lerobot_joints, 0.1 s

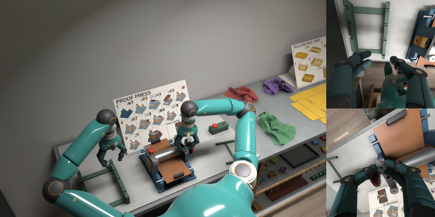R joints 120 75 -55 123 -63 105 -160, 384 -175 163, 1 0 -100, 49 87 0, 15, tips 0 -16 144, 12 17 146, -12 15 145. L joints 133 70 -67 102 -62 108 -28, 448 167 221, -1 1 -100, -12 -99 -1, 42, tips 0 30 145, 12 -29 147, -12 -29 147. Torso joints 376. Base. Camera -372 443 1177, 65 -42 -63, -54 -84 0
{"right_j1.pos": 120.0, "right_j2.pos": 75.4, "right_j3.pos": -55.3, "right_j4.pos": 123.2, "right_j5.pos": -63.0, "right_j6.pos": 104.6, "right_j7.pos": -159.8, "right_grip.pos": 12, "right_thumb_x.pos": 0.0, "right_thumb_y.pos": -16.2, "right_thumb_z.pos": 144.0, "right_index_x.pos": 11.5, "right_index_y.pos": 16.6, "right_index_z.pos": 145.5, "right_middle_x.pos": -11.5, "right_middle_y.pos": 14.6, "right_middle_z.pos": 145.2, "left_j1.pos": 133.2, "left_j2.pos": 69.9, "left_j3.pos": -67.3, "left_j4.pos": 102.4, "left_j5.pos": -62.4, "left_j6.pos": 108.5, "left_j7.pos": -28.2, "left_grip.pos": 33, "left_thumb_x.pos": 0.0, "left_thumb_y.pos": 30.1, "left_thumb_z.pos": 145.4, "left_index_x.pos": 11.5, "left_index_y.pos": -29.2, "left_index_z.pos": 147.0, "left_middle_x.pos": -11.5, "left_middle_y.pos": -28.8, "left_middle_z.pos": 146.8, "t1.pos": 375.7, "forward.pos": 0.0, "left.pos": 0.0, "turn_left.pos": 0.0}

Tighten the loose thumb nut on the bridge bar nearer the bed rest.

{"right_j1.pos": 121.5, "right_j2.pos": 75.6, "right_j3.pos": -57.1, "right_j4.pos": 123.6, "right_j5.pos": -62.9, "right_j6.pos": 103.8, "right_j7.pos": -141.5, "right_grip.pos": 0, "right_thumb_x.pos": 0.0, "right_thumb_y.pos": 8.0, "right_thumb_z.pos": 131.4, "right_index_x.pos": 11.5, "right_index_y.pos": -4.3, "right_index_z.pos": 136.5, "right_middle_x.pos": -11.5, "right_middle_y.pos": -3.8, "right_middle_z.pos": 137.7, "left_j1.pos": 133.1, "left_j2.pos": 70.0, "left_j3.pos": -67.2, "left_j4.pos": 102.5, "left_j5.pos": -62.4, "left_j6.pos": 108.5, "left_j7.pos": -28.2, "left_grip.pos": 33, "left_thumb_x.pos": 0.0, "left_thumb_y.pos": 30.1, "left_thumb_z.pos": 145.4, "left_index_x.pos": 11.5, "left_index_y.pos": -29.1, "left_index_z.pos": 147.0, "left_middle_x.pos": -11.5, "left_middle_y.pos": -28.8, "left_middle_z.pos": 146.8, "t1.pos": 375.7, "forward.pos": 0.0, "left.pos": 0.0, "turn_left.pos": 0.0}
